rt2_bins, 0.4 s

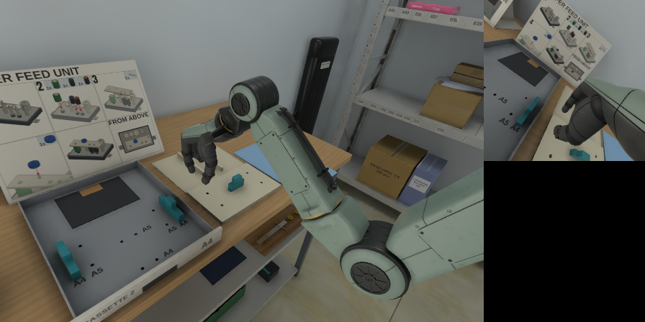R 546 329 108, 1 0 -100, 88 47 1, 19, tips 19 29 149, 20 83 150, 8 52 86, -14 50 76. Camera 13 434 507, 78 -31 -55, -30 -95 12

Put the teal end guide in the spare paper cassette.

0 151 60 124 128 129 128 212 128 128 128 128 128 128 129 127 130 128 127 129
